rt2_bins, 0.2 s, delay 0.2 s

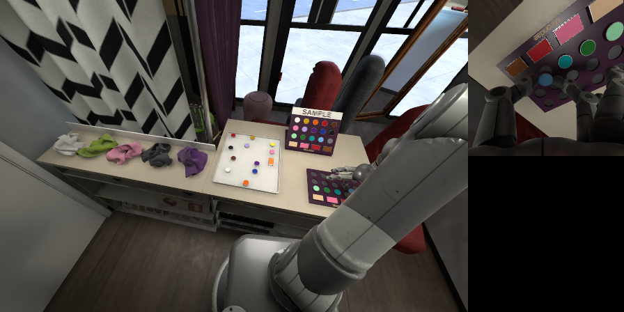R 435 -351 59, 1 1 -100, 68 74 1, 27, tips 0 -27 176, 30 113 166, 0 23 178, -30 114 165. Base. Camera 15 164 771, 62 6 -78, 10 -99 0

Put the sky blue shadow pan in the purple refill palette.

0 128 128 127 128 128 128 235 128 128 128 128 128 128 128 128 128 128 128 128 128 128 128
